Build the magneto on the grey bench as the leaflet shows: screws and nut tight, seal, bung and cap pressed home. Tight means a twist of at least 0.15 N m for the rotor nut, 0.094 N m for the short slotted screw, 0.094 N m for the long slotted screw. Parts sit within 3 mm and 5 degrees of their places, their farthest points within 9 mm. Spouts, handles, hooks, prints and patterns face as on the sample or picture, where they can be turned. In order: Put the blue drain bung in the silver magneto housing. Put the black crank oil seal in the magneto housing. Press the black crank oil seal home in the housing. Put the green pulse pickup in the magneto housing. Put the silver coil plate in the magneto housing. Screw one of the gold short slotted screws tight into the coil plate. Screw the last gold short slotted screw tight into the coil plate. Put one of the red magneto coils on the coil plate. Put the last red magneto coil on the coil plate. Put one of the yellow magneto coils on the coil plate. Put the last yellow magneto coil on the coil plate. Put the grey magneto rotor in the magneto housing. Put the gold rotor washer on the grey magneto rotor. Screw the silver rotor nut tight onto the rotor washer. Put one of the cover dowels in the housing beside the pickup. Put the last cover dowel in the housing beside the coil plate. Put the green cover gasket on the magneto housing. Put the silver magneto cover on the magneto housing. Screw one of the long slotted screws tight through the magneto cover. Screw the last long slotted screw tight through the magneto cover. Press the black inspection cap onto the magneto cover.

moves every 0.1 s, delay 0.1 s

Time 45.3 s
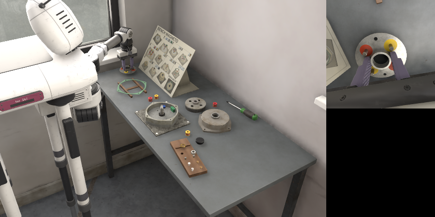C535 R446759726500600501414501448040e410707644

R516481453
R518486449
R519487448
R520487448498500500500
R521487449
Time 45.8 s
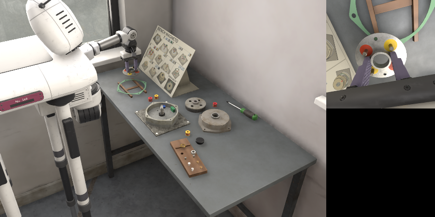C535 R455750702500600502414501449040e392702640

R521487449
R521487449
R521487449499501499500
R522487450499502499500
R523486450
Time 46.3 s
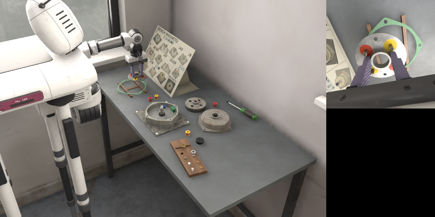C535 R465744676500600501414500449040e385697637

R524486450499501500500
R525488450499501500500
R525489451
R525489451
R526490451
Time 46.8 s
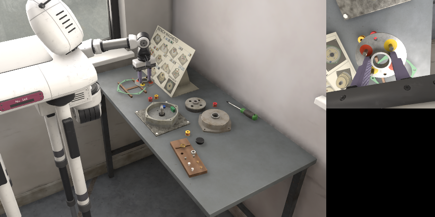C535 R477737651500600501413500451040e388692637

R526492451
R526495451
R526497450
R526500451
R525504452499498500500
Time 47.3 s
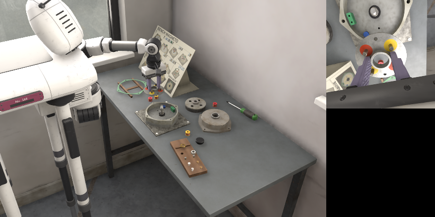C535 R490735625500600501413500451040e400686638

R521511458
R517517465500498500500
R510517479500498499500
R505514491
R501508499
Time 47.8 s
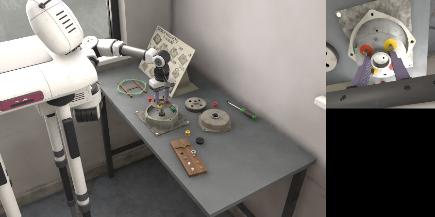C535 R498741608500600501415501448040e415684640

R500503500
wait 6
R500500501
hold
hold
hold
R500505499
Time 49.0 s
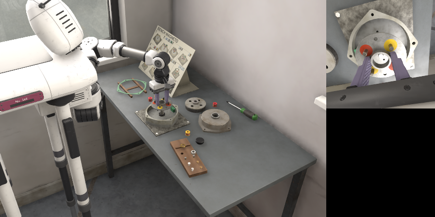C535 R498743608500600501415501448040e415685640

R500511499501500501500
R500520499
R500524500501500500500
R500524500
R500518500
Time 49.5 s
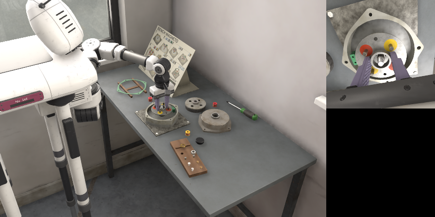C535 R499751608500600502415501448040e416688641

R500510499
hold
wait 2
R500500501
R501502501
R501504500
